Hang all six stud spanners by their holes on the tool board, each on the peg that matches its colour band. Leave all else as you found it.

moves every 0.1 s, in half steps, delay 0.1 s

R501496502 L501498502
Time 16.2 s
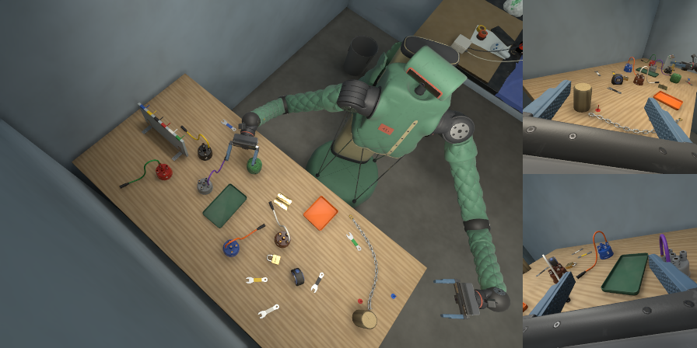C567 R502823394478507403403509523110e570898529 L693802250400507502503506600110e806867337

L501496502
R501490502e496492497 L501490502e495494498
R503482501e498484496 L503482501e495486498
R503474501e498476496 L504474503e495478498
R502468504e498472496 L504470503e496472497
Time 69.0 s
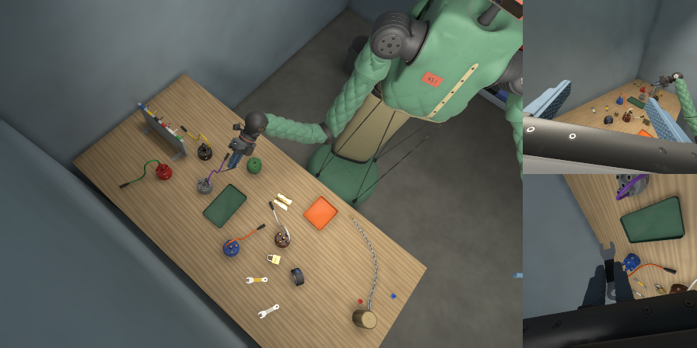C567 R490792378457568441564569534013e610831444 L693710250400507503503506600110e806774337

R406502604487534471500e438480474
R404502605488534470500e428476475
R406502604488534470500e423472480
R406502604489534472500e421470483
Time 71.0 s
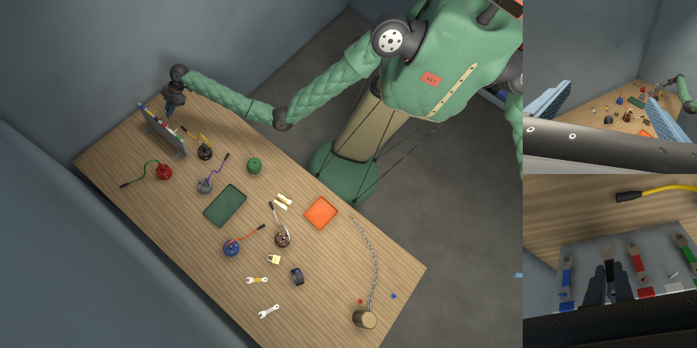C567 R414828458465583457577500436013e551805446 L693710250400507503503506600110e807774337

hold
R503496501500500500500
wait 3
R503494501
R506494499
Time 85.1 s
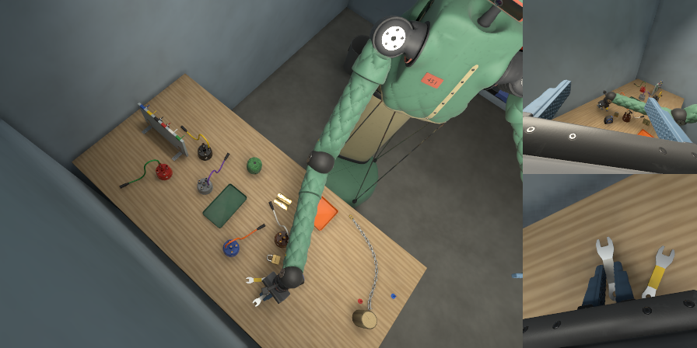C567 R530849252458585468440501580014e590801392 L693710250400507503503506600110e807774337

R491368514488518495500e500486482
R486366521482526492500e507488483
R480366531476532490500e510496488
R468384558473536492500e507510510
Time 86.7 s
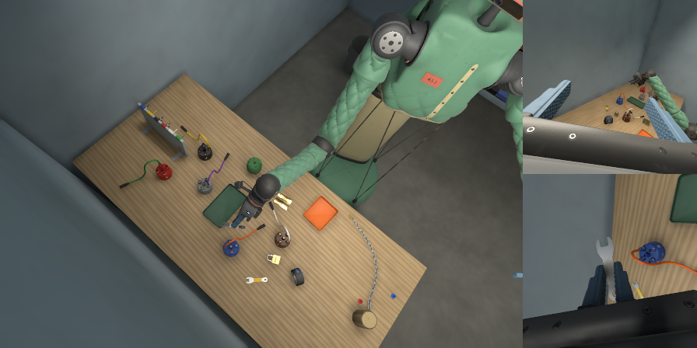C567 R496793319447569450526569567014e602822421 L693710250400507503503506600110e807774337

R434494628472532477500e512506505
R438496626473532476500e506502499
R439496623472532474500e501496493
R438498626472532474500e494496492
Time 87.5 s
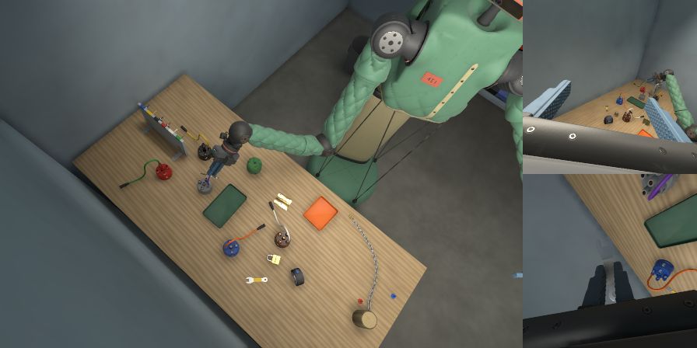C567 R471792370448567446571568516013e603823423 L693710250400507503503506600110e807774337

R438504626474532473500e458482484
R438504626473532471500e451478485
R440504625474530473500e446476488
R441508622472530474500e443476492
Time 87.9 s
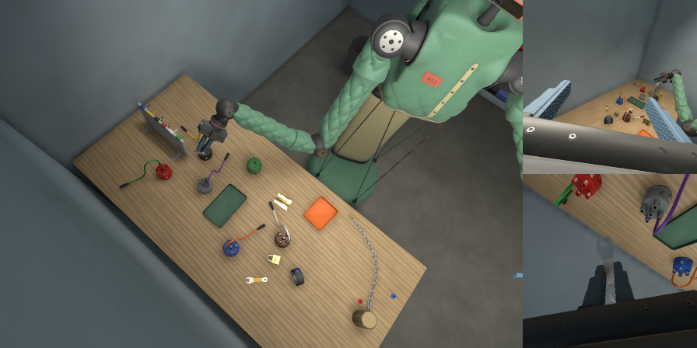C567 R458793396449566445584553487013e594820421 L693710250400507503503506600110e807774337

R442510624472530474500e438474494
R441516622472530474500e436472498
R442522624472530474500e434470504
R443536619471528475500e438474508
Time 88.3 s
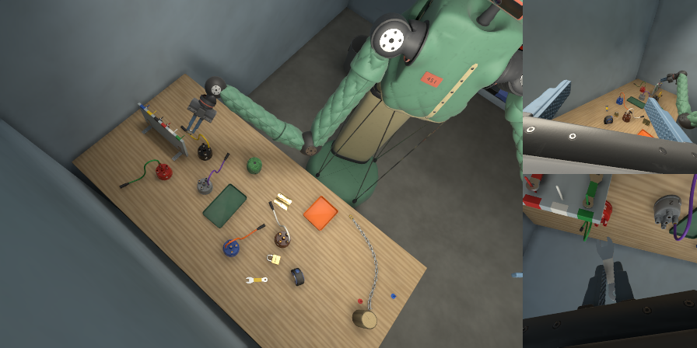C567 R446796421450564442586532460013e582815421 L693710250400507503503506600110e807774337

R449552609473526476500e448478512
R464582576478522480500e472488508
R476608544483518484500e499500503
R486612512490512490500e513508500
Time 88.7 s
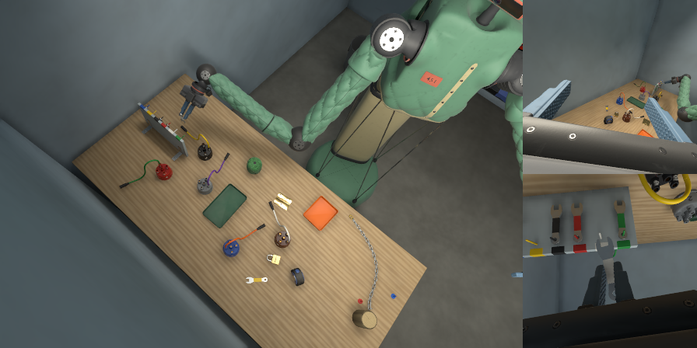C567 R436807442450561439581507441013e571810423 L693709250400507502503506600110e807774337

R490596498494508494500e513508500
R492568493e512506501
R494548494e509504500
R498522496
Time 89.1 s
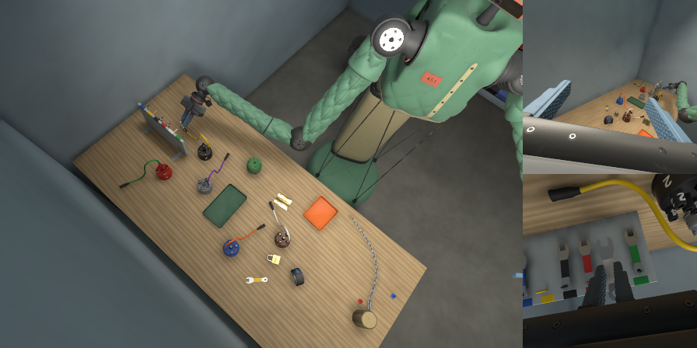C567 R433828443450560438577499436013e573812424 L693710250400507503503506600110e806774337

R502506499
hold
hold
hold
hold
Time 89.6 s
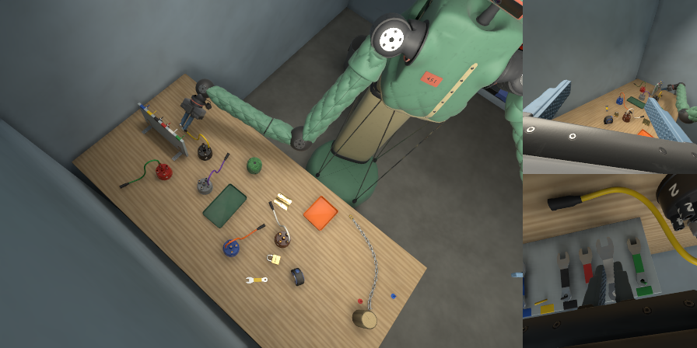C567 R432831442449561439577500436013e573812425 L693710250400507503503506600110e807774337

R503496501
R504496498
hold
hold
R504496503
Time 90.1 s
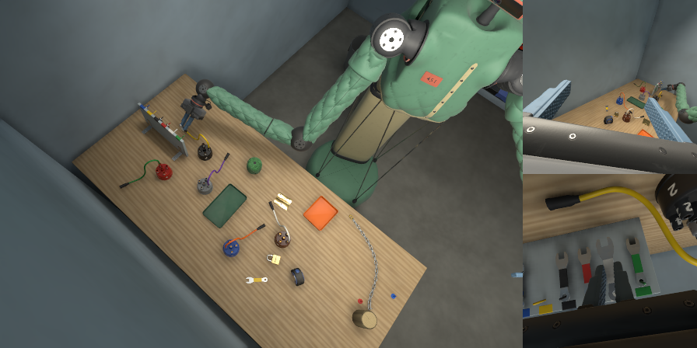C567 R432831441449561439577500436013e573812424 L693710250400507503503506600110e807774337

hold
R499498498
R489502488
R483504482
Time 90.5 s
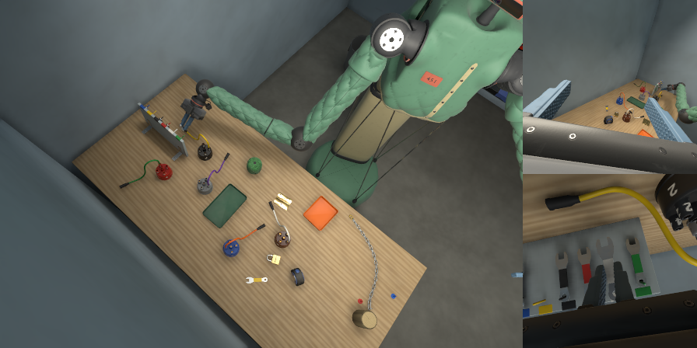C567 R432831441449561439577500436013e574812424 L693710250400507503503506600110e807774337

R484502483
R487498484
R486498482
R487498484
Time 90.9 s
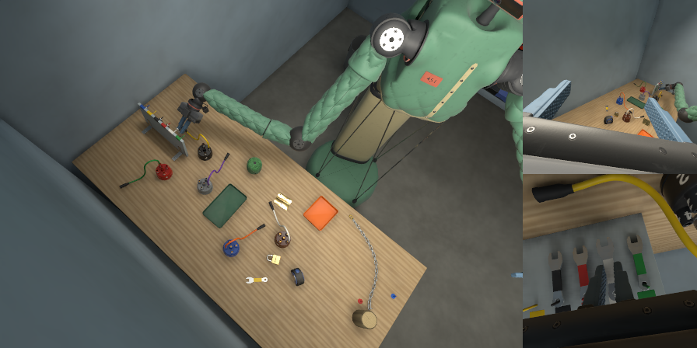C567 R429833437450561439577500436013e572811424 L693710250400507503503506600110e806774337

R489500488
R494500492
hold
hold
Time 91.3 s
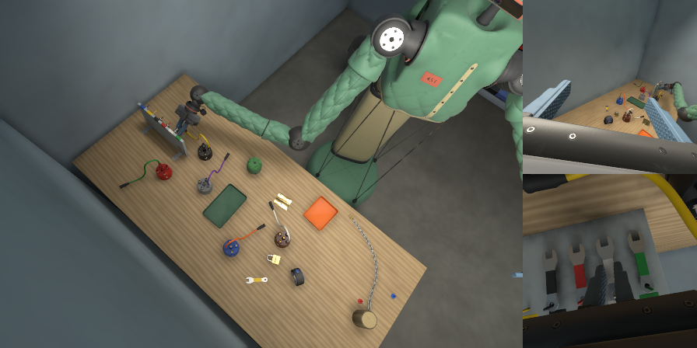C567 R426833434449561439577500436013e571810424 L693710250400507503503506600110e807774337

hold
hold
R501496502500500500520
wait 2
R503498501
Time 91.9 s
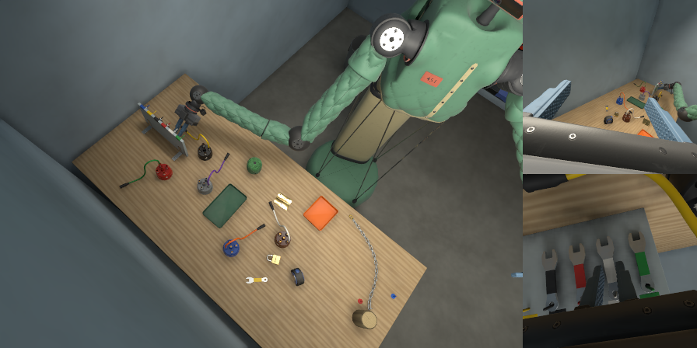C567 R426833434449561439577500436030e570810424 L693710250400507503503506600110e807774337

R504496503e499496489
R514486513
R525472525
R539452531502498504500
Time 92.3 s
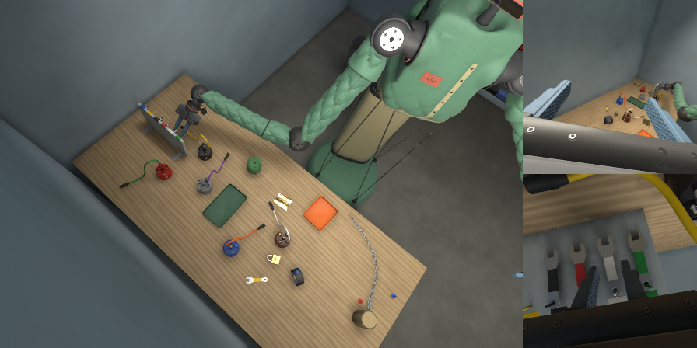C567 R428832436449561439577500436033e571810423 L693710250400507503503506600110e807774337

R548434531506496506500e526510493
R554418503515490515500e538514486
R550416466524484524500e549518485
R549432435535478531500e568528491
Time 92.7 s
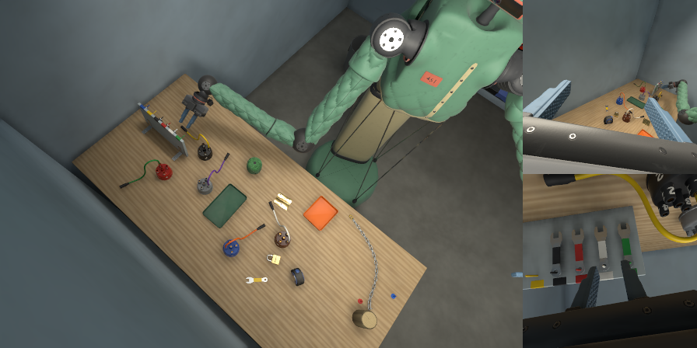C567 R437819438448561441580510440033e576812422 L693709250400507502503507600110e807774337

R549452417542474536500e577534500
R552470406548470540500e584538509
R553478404548470540500e582536518
R555484403549468537500e578532524
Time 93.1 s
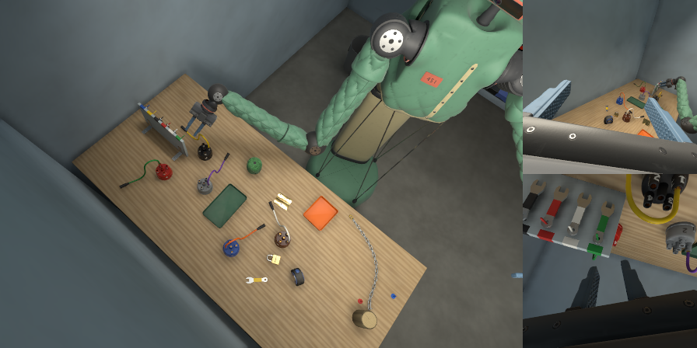C567 R447810422442564451581546464033e590819423 L693710250400507503503506600110e806774337

R556488400550468534500e569528527
R556490400549470533500e559524525
R557492395550470530500e552522525
R557492395549470528500e539516522
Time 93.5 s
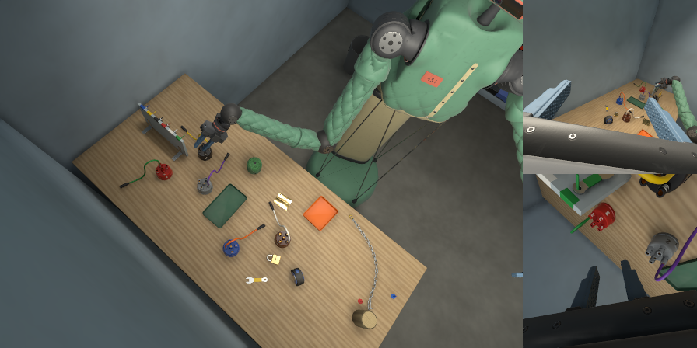C567 R458808401436566461571571502033e605825429 L693710250400507503503506600110e807774337

R558496392547470525500e530512518
R560498391548470522500e523508513
R558496392548472522500e514504506
R560496391547472520500e509500500
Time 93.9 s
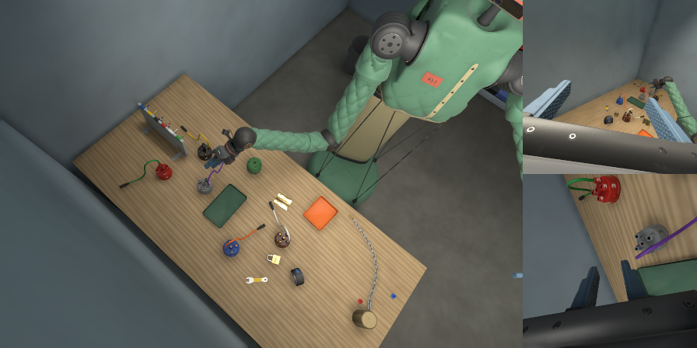C567 R471807378431567470553574542033e612829433 L693710250400507503503506600110e806774337

R560496391543474518500e502498490
R561498386542474514500e497494481
R561500388541476512500e490490473
R561500386541476510500e486486462
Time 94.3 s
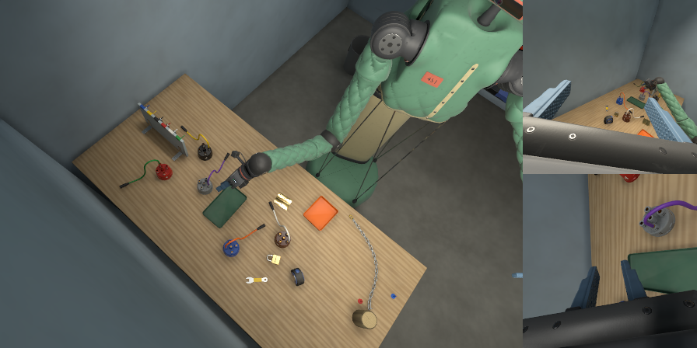C567 R483807355428566479534561572033e614829433 L693710250400507503503506600110e807774337

R561502388540478506500e486482453
R564502386536480504500e486478444
R564502386533480503500e488474439
R565504384532480501500e490470430
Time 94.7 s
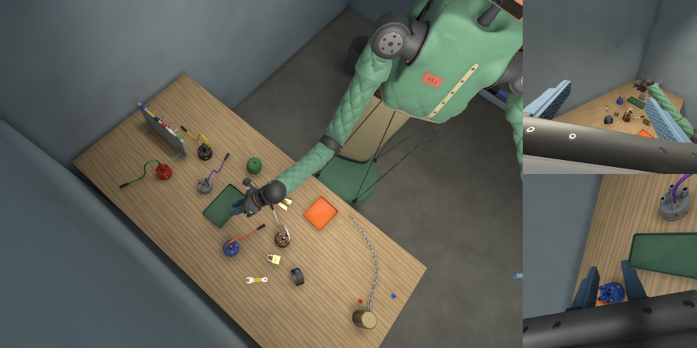C567 R496807331427567486520539590033e612826425 L693710250400507503503506600110e807774337

R565504384530482497500
R565508384528484497500
R563512389524486494500
R566516386522486495500
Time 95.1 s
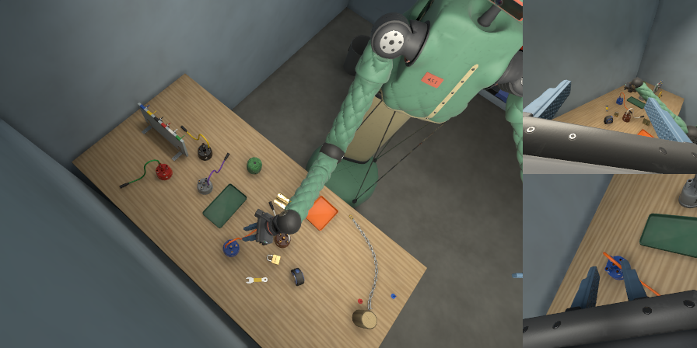C567 R510809307429570493509519598033e610820412 L693710250400507503503506600110e807774337

R562520387518486495500e508450417
R562534390515488494500e511450419
R561548393513490495500e511448424
R550574415510492497500e505458441
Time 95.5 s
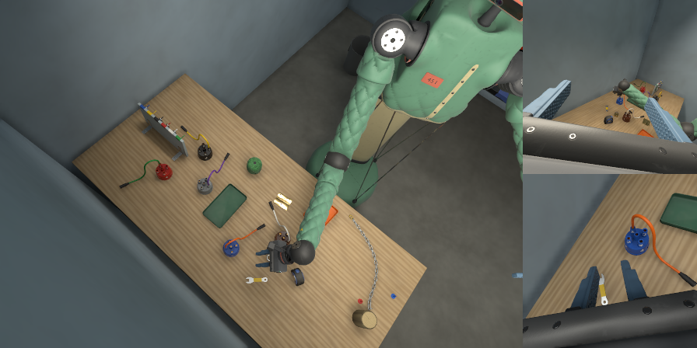C567 R523815283432573497501505600033e612811397 L693710250400507503503506600110e807774337

R536594436507492496500e502468458
R516602462504496498500
R506594477
R498570492
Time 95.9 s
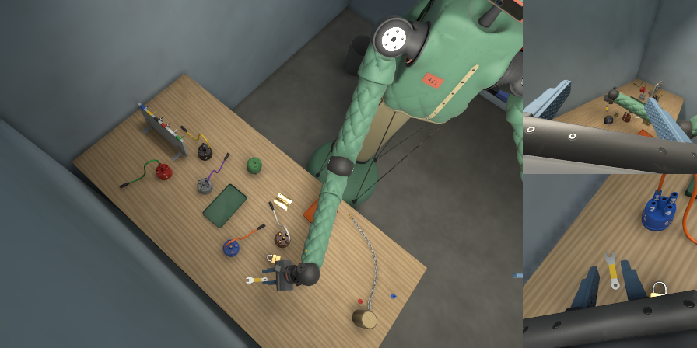C567 R529834270433574498497499600033e613806389 L693710250400507503503506600110e807774337

R496550497
R496526502
hold
R499500503
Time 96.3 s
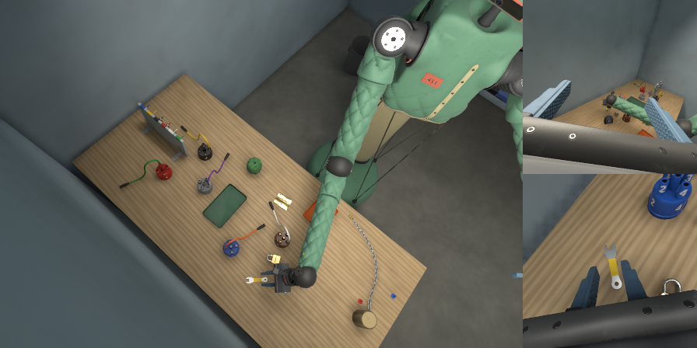C567 R529844269433574498497500600033e612806389 L693710250400507503503506600110e807774337

hold
R497500504
R493514504500498500500
R487534505
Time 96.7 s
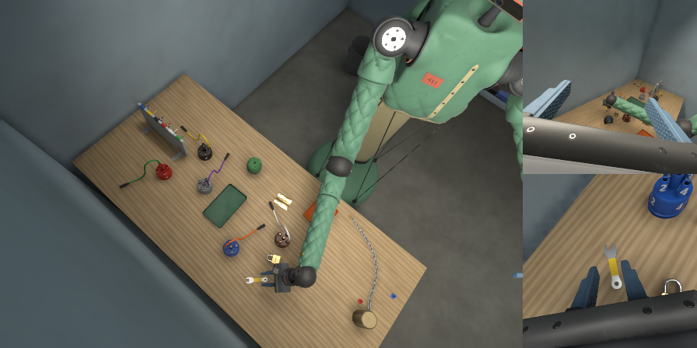C567 R529844269433574498497500600033e612806389 L693710250400507503503506600110e807774337

R482544505
R481544503
R486534503499498498500
R490526503
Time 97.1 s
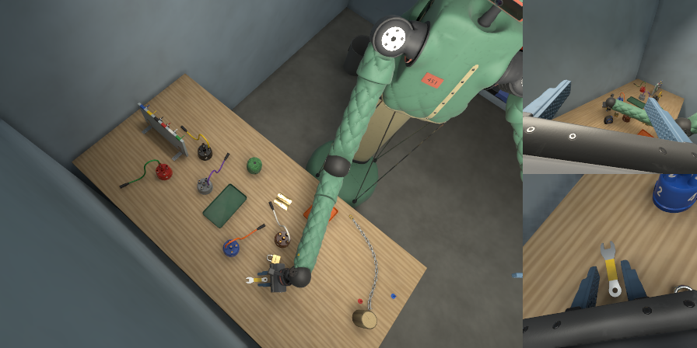C567 R525853269433574497496500600033e609805390 L693710250400507503503506600110e807774337

R493518504
R495510503500500500500
R496506502
hold
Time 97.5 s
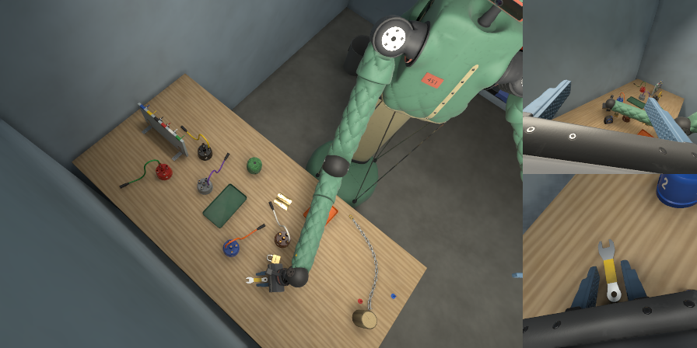C567 R524857270433574497495500600033e608805390 L693710250400507503503506600110e807774337

hold
R497504504500500500467
hold
hold
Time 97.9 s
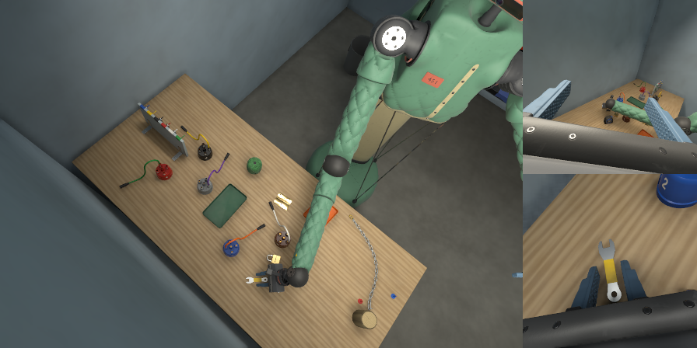C567 R524857269433574497495500600033e608805389 L693710250400507503503506600110e807774337

hold
hold
hold
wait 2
R496480505
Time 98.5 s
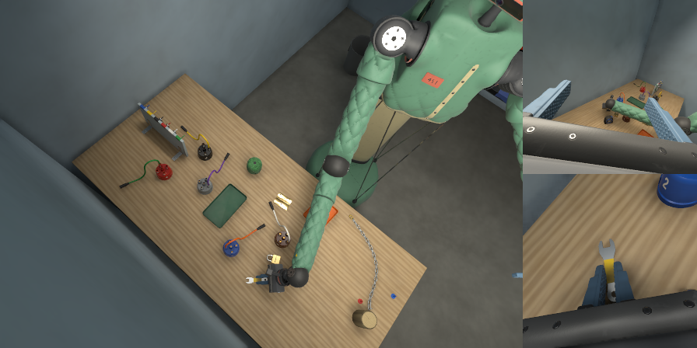C567 R524857269433574497495500600013e608805389 L693710250400507503503506600110e807774337

R497456506
R496424505e505488484
R498404505497502499500
R497382506491506500500
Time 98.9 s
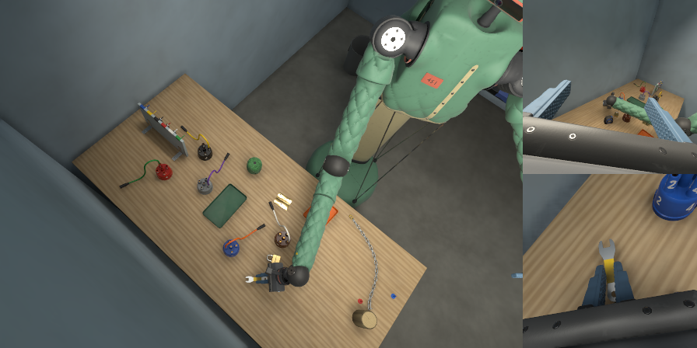C567 R524847270434575497495500600013e609805390 L693710250400507503503506600110e807774337

R493372513487510500500
R489372517481514499500
R482372526477518499500e506486481
R468388546472522499500e506496494
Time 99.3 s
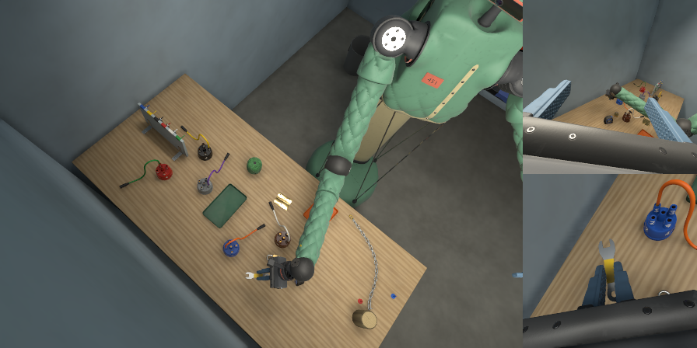C567 R522821272434575493503512599013e611806390 L693710250400507503503506600110e807774337

R456404571470522500500e501508511
R442426592470522500500e495518525
R437442604470522498500
R432456611468524499500
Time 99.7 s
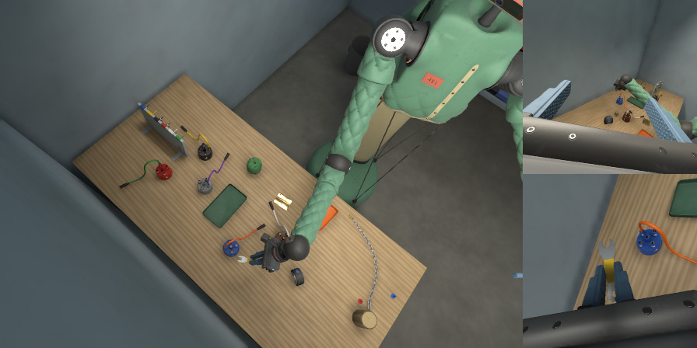C567 R513803287433573488518532593013e612808393 L693710250400507503503506600110e807774337

R432466611468522499500
R432474611470522498500e498522535
R431480614469522496500e499520532
R433484613468522495500e498518530
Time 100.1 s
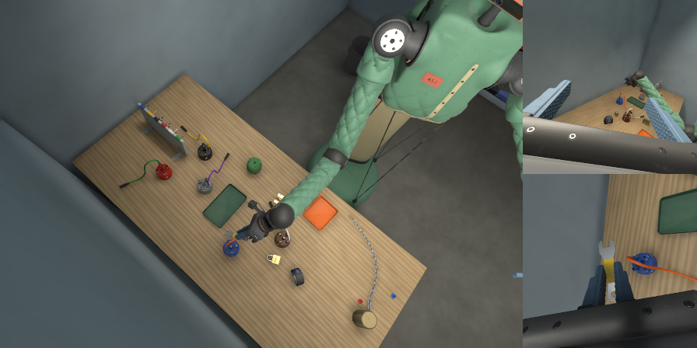C567 R499796310432571482532552579013e612815402 L693710250400507503503506600110e807774337

R431486614468520495500e495516530
R431488614468520495500
R431492616467522493500
R431492616466522491500
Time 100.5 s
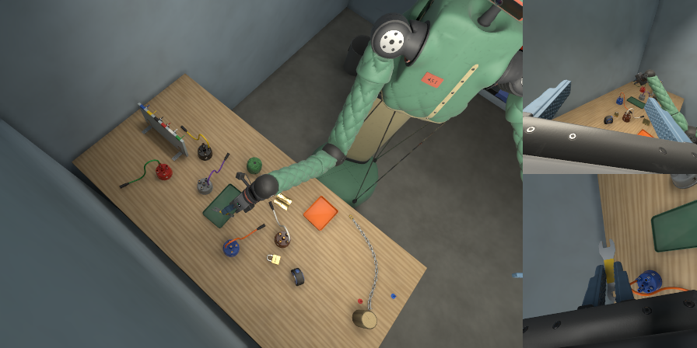C567 R486794333432569475545567560013e612819410 L693710250400507503503506600110e807774337

R432492615468520490500e485502510
R432492615469520489500e482498505
R433494613470520486500e474496502
R431494616469520485500e465494503
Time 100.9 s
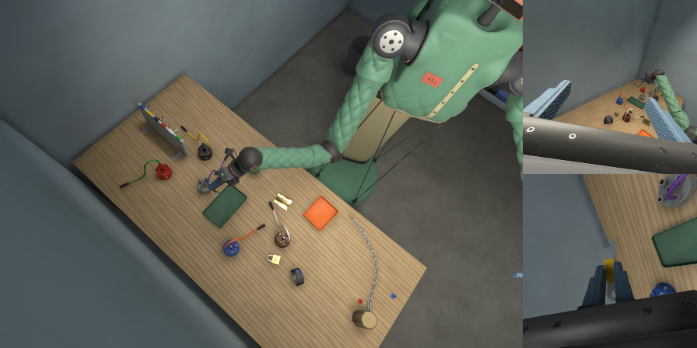C567 R472793356433567469557574536013e609820414 L693710250400507503503506600110e807774337

R433496613469520485500e462490497
R432498615471520484500e455486497
R434500614472520481500e450484495
R432500615472520481500e441480495
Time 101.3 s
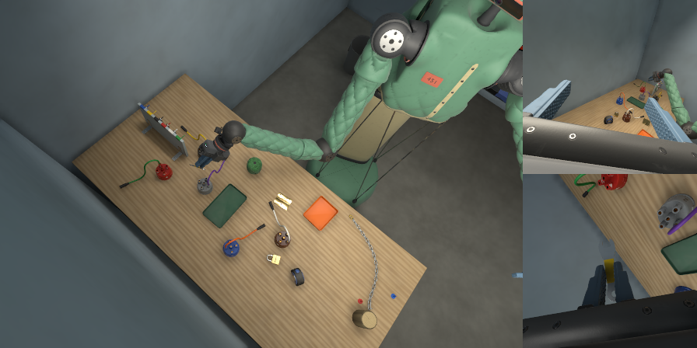C567 R458793379436568464569572511013e602819415 L693710250400507503503506600110e807774337

R433500617473520478500e435476496
R434500619474520477500e428474497
R435500616475520479500e425470499
R435502616477522478500e422468503
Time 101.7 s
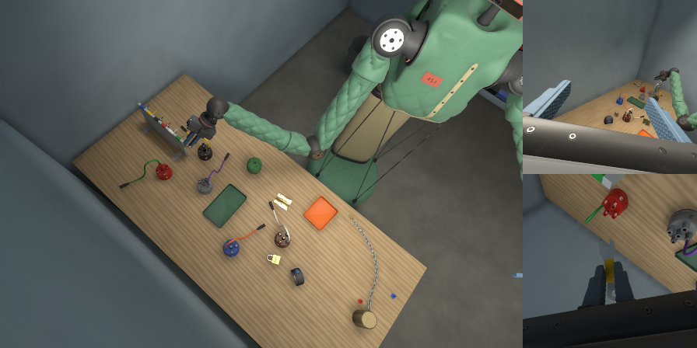C567 R445793402441569459579560488013e589815415 L693710250400507502503506600110e807774337

R435502616476522476500e416462508
R435504616476522476500e414460514
R437506615478520476500e413460519
R438508613479520477500e414458526
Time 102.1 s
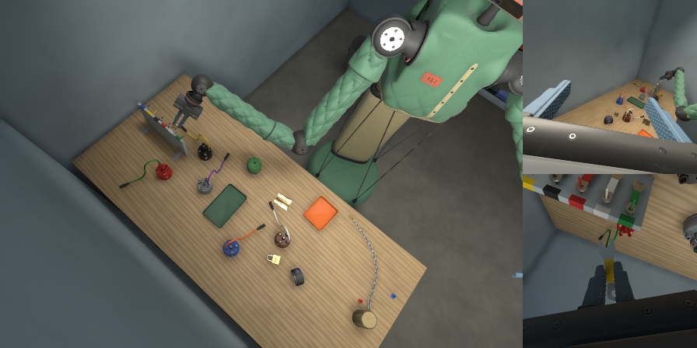C567 R431795426446571455584543466013e572808417 L693710250400507502503506600110e807774337

R437510615479522477500e413456533
R437514615481524476500e416454538
R439520614480524475500e416454547
R440534609481522476500e425458551
